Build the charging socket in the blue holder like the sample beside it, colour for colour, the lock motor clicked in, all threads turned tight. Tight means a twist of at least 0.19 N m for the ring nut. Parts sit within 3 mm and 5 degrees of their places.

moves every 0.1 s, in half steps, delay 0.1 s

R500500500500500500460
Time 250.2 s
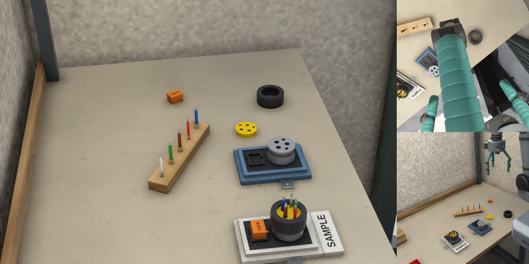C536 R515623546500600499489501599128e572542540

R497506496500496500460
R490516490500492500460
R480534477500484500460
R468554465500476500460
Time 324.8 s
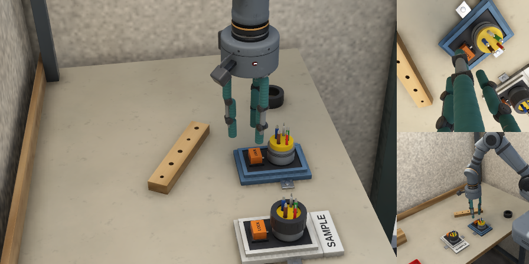C536 R515680501499600499599501511046e546557519

R523486587502470498500
R525500597500458498500
R525510599500452498500
R527516601500452500500
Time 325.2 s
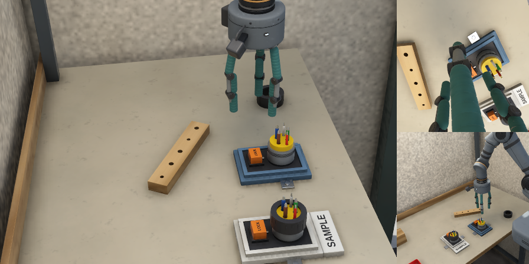C536 R520677520500600500593500536078e549554533

R527520599500452500500
R527524599502452500500
R527530597502450500500
R524534593500450500500
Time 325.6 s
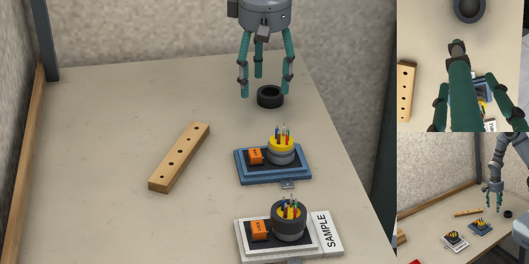C536 R526682541499600500575501566078e549555548

R522538583500452498500
R520540568502454500500
R511536541502464500500e491528532
R505528519502476500500
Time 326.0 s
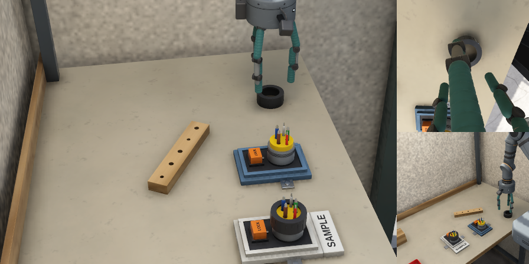C536 R531691557500600500548500588078e546561558

R501514508500488500500
R500504500500496500500
hold
hold
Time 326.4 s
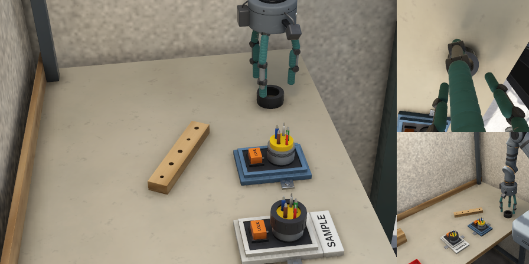C536 R531693559500600500540500592078e545563559

R502514500e502512502
R502528500e496526503
R502534500e490530502
R500530498500500502460
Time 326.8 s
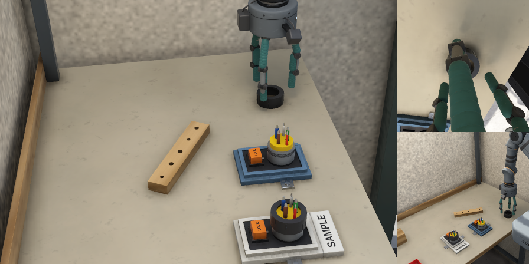C536 R531697559500600500540500591078e544567559

R500522498500500502460
R500512500500500500460
R500504500500500500460
R500500500500500500460
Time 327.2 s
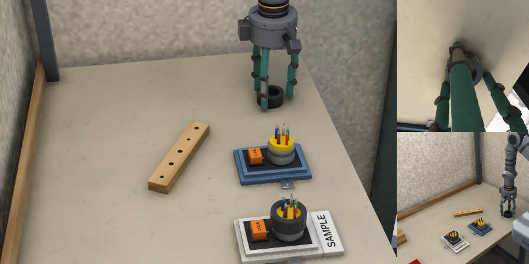C536 R531701559500600500540500591062e542570559

R500500500500500500460
R500498500500500500490
R500492500500500500490
R500486500500498500490e530494507
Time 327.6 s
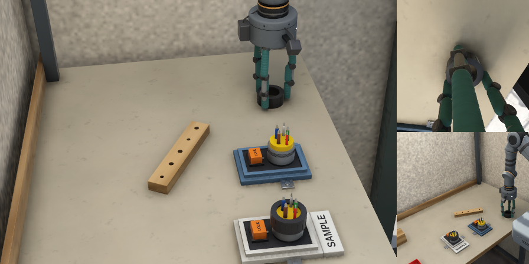C536 R531701559500600500540500591058e542569559

R499480496500488500500e529488503
R502478489498474500500e518484497
R500474478500454500500e520478486
R499470468502438500500
